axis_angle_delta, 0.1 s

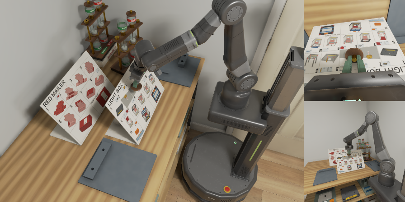R 541 224 251, 24 -1 -97, 4 100 0, 14. Base. Camera 162 1042 1165, 22 -61 -76, -94 -34 0

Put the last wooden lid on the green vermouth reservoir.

position: 1.6 -5.3 2.6; rotation: -0.93 -0.21 -0.29 0.4; gripper: 0.0
